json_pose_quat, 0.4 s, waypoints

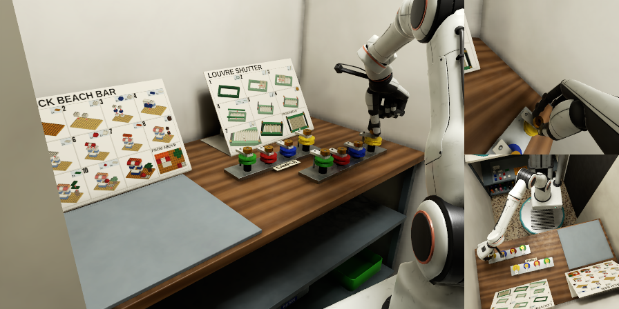R 631 -452 917, 1 -1 -100, 36 -93 2, 0, tips 5 51 177, 38 79 178, 9 63 98, -14 60 88, -31 57 80. Base. Camera -155 471 1330, 81 -41 -41, -45 -89 -1
{"arm": {"position": [0.631, -0.452, 0.917], "rotation": [0.007, 0.983, 0.185, 0.002], "gripper": 0.000, "thumb": [0.005, 0.051, 0.177], "index": [0.038, 0.079, 0.178], "middle": [0.009, 0.063, 0.098], "ring": [-0.014, 0.060, 0.088], "little": [-0.031, 0.057, 0.080]}, "base": [0.000, 0.000, 0.000]}

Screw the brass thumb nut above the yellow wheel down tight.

{"arm": {"thumb": [0.020, 0.056, 0.175], "index": [0.029, 0.075, 0.176], "little": [-0.030, 0.057, 0.079]}}
